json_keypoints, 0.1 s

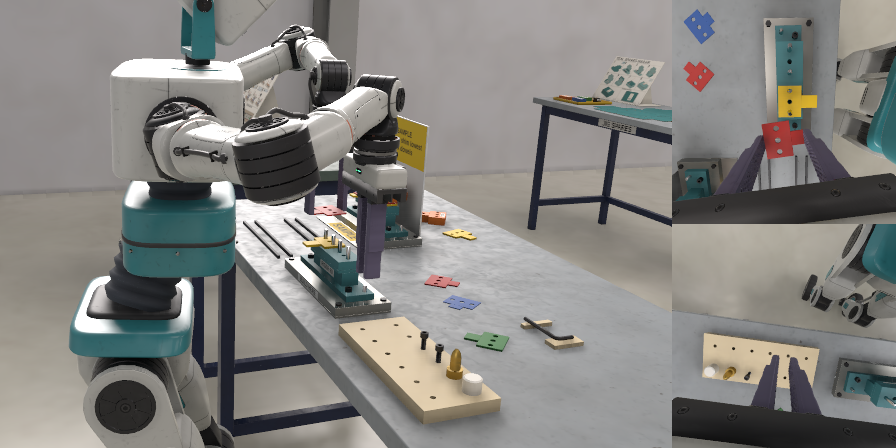R 330 -281 152, 0 0 -100, -22 97 0, 17. L 322 119 141, 0 1 -100, -93 -36 -1, 63. Base. Camera 88 -1388 546, 16 95 -28, 99 -15 5
{"right": {"points": [329.4, -280.8, 271.9, 334.0, -298.9, 152.0, 325.8, -263.1, 151.9]}, "left": {"points": [322.0, 117.5, 260.9, 283.3, 104.1, 140.6, 361.1, 133.9, 141.1]}, "base": [0.0, 0.0, 0.000]}

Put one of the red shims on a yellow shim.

{"right": {"points": [329.4, -280.9, 272.0, 334.0, -298.8, 152.0, 325.8, -263.0, 152.0]}, "left": {"points": [315.8, 71.2, 259.9, 280.9, 62.0, 139.7, 351.5, 81.5, 140.0]}}
